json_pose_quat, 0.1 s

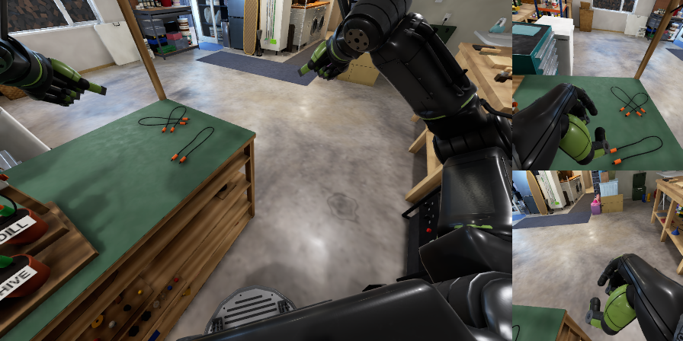R 566 -251 327, 57 40 -71, 58 -82 0, 11, tips 18 29 107, 18 65 108, 6 43 74, -10 41 66, -22 39 59. L 563 256 322, 57 -39 -72, -57 -82 1, 12, tips 18 -28 106, 17 -66 108, 6 -43 74, -10 -40 66, -21 -39 60. Base. Camera 99 -16 490, 65 -14 -74, -21 -98 0
{"right": {"position": [0.566, -0.251, 0.327], "rotation": [0.113, -0.882, -0.281, -0.362], "gripper": 0.011, "thumb": [0.018, 0.029, 0.107], "index": [0.018, 0.065, 0.108], "middle": [0.006, 0.043, 0.074], "ring": [-0.010, 0.041, 0.066], "little": [-0.022, 0.039, 0.059]}, "left": {"position": [0.563, 0.256, 0.322], "rotation": [0.113, 0.887, -0.274, 0.355], "gripper": 0.012, "thumb": [0.018, -0.028, 0.106], "index": [0.017, -0.066, 0.108], "middle": [0.006, -0.043, 0.074], "ring": [-0.010, -0.040, 0.066], "little": [-0.021, -0.039, 0.060]}, "base": [0.000, 0.000, 0.000]}

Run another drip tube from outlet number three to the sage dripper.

{"right": {"rotation": [0.113, -0.882, -0.281, -0.361], "middle": [0.006, 0.044, 0.073], "little": [-0.021, 0.039, 0.060]}, "left": {"position": [0.580, 0.239, 0.274], "rotation": [0.090, 0.914, -0.278, 0.282], "gripper": 0.013, "thumb": [0.018, -0.027, 0.106], "index": [0.017, -0.066, 0.107], "middle": [0.006, -0.044, 0.075], "ring": [-0.010, -0.041, 0.066]}}
